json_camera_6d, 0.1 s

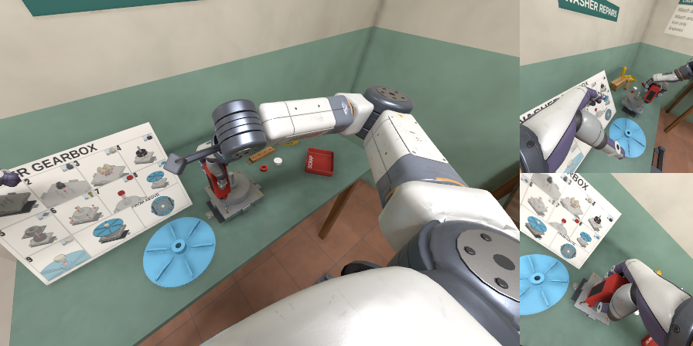R -109 14 489, -1 68 73, -62 -58 53, 36, tips 15 21 124, 21 71 126, 4 72 125, -12 69 122, -28 68 109. L -448 53 312, 74 43 52, -3 79 -62, 96, tips 15 12 123, 21 -106 124, 4 -106 125, -13 -107 122, -28 -104 102. Base. Head -28 48. Camera 596, 0 -67 -74
{"right": {"position": [-0.109, 0.014, 0.489], "rotation": [-0.785, 0.450, -0.426, -0.619, -0.581, 0.528], "gripper": 0.036, "thumb": [0.015, 0.021, 0.124], "index": [0.021, 0.071, 0.126], "middle": [0.004, 0.072, 0.125], "ring": [-0.012, 0.069, 0.122], "little": [-0.028, 0.068, 0.109]}, "left": {"position": [-0.448, 0.053, 0.312], "rotation": [0.677, -0.438, -0.592, -0.029, 0.788, -0.616], "gripper": 0.096, "thumb": [0.015, 0.012, 0.123], "index": [0.021, -0.106, 0.124], "middle": [0.004, -0.106, 0.125], "ring": [-0.013, -0.107, 0.122], "little": [-0.028, -0.104, 0.102]}, "base": [0.000, 0.000, 0.000], "head": [-0.489, 0.840]}

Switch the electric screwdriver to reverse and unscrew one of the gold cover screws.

{"right": {"position": [-0.108, 0.019, 0.494], "rotation": [-0.785, 0.452, -0.424, -0.620, -0.573, 0.536], "gripper": 0.021, "thumb": [0.018, 0.055, 0.112], "index": [0.021, 0.052, 0.120], "middle": [0.005, 0.063, 0.122], "ring": [-0.011, 0.065, 0.121], "little": [-0.028, 0.068, 0.109]}, "left": {"position": [-0.448, 0.053, 0.313], "rotation": [0.676, -0.440, -0.591, -0.028, 0.786, -0.617], "gripper": 0.096, "thumb": [0.015, 0.012, 0.123], "index": [0.021, -0.106, 0.124], "middle": [0.004, -0.106, 0.125], "ring": [-0.013, -0.107, 0.122], "little": [-0.028, -0.104, 0.102]}, "base": [0.000, 0.000, 0.000], "head": [-0.487, 0.840]}
